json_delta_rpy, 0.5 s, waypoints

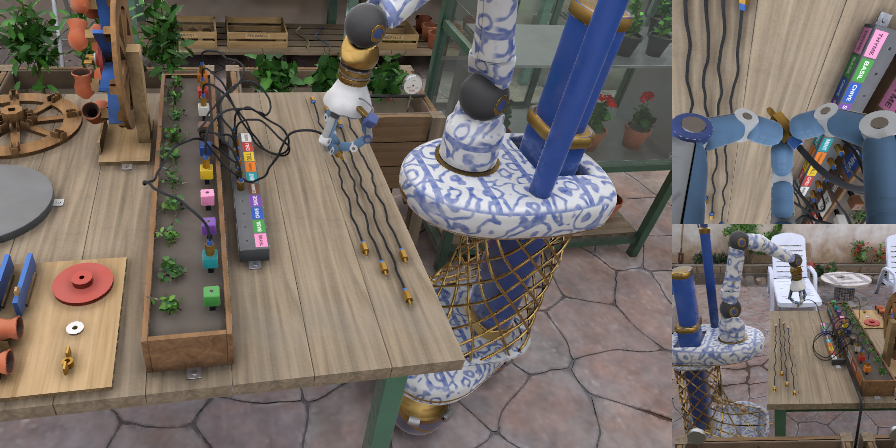R 433 144 195, 12 1 -99, 95 -30 11, 10, tips 0 -10 130, 14 6 132, -13 6 132. Base. Camera 698 1093 805, -22 -75 -63, -97 21 9

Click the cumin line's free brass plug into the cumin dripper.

{"arm": {"position": {"x": 27.4, "y": -119.9, "z": 43.0}, "rotation": {"roll": -4.4, "pitch": -9.4, "yaw": 32.9}, "grip": 0.00, "thumb": {"thumb_x": 0.0, "thumb_y": 0.0, "thumb_z": 1.0}, "index": {"index_x": -12.0, "index_y": -2.0, "index_z": -8.0}, "middle": {"middle_x": 11.9, "middle_y": -2.1, "middle_z": -8.0}}}
